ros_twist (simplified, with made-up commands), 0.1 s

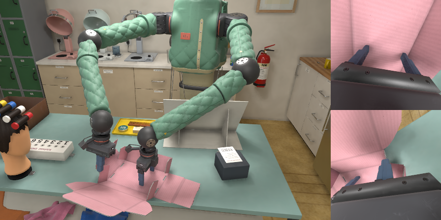R 997 -197 977, 20 -5 -98, -11 -99 3, 0. L 898 -32 895, -1 -7 -100, -99 11 0, 90. Base. Camera 1652 297 1638, -85 -27 -45, -30 95 0

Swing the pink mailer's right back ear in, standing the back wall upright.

right_twist: {linear: {x: -0.068, y: 0.006, z: 0.007}, angular: {x: -0.04, y: -0.18, z: 0.00}}
right_gripper: {position: 0.000}
left_twist: {linear: {x: 0.000, y: 0.000, z: 0.000}, angular: {x: 0.00, y: 0.00, z: 0.00}}
left_gripper: {position: 0.090}
cmd_vel: {linear: {x: 0.000, y: 0.000}, angular: {z: 0.00}}
